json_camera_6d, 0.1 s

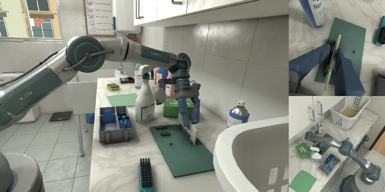R 170 108 646, 10 97 -20, -97 5 -25, 20. Base. Camera 395, 2 -94 -35
{"arm": {"position": [0.170, 0.108, 0.646], "rotation": [0.229, -0.223, -0.948, -0.968, 0.051, -0.246], "gripper": 0.020}, "base": [0.000, 0.000, 0.000]}

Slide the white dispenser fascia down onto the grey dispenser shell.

{"arm": {"position": [0.171, 0.108, 0.646], "rotation": [0.227, -0.219, -0.949, -0.968, 0.056, -0.244], "gripper": 0.000}, "base": [0.000, 0.000, 0.000]}
